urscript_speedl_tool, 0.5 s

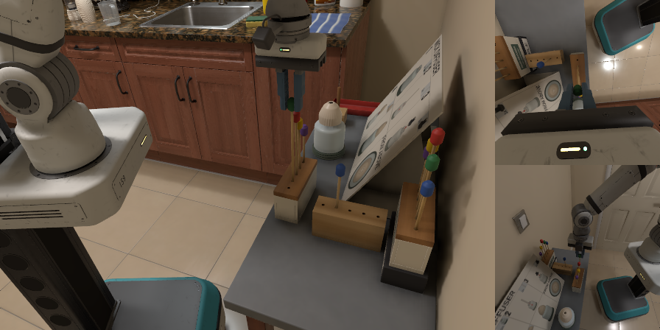R 54 293 577, 0 100 0, -90 0 43, 16. Base. Camera 1342, -6 59 80, 100 9 0

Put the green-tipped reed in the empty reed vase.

speedl(in_tool([0.002, 0.004, 0.076, 0.00, -0.02, 0.00]), a=5)
rq_move(255)
set_base([0.000, 0.000, 0.000])
